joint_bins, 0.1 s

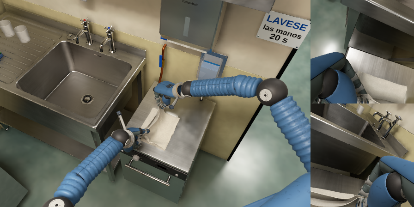R joints 115 -7 26 68 -62 -14 45, 872 46 101, 6 3 -100, 93 37 6, 0, tips 27 63 199, 32 87 201, 11 72 101, -19 69 90. L joints 98 54 65 104 88 41 -37, 726 206 90, 26 -84 -47, -21 -53 82, 0, tips 26 -61 198, 30 -86 200, 11 -72 101, -19 -70 90. Torso joints 174. Camera 28 428 1335, 56 -23 -80, -35 -94 2

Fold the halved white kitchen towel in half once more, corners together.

123 127 132 120 131 120 124 0 128 128 128 128 128 128 128 128 128 128 128 128 129 126 128 124 131 132 131 0 128 128 128 128 130 128 128 128 128 128 128 128 128
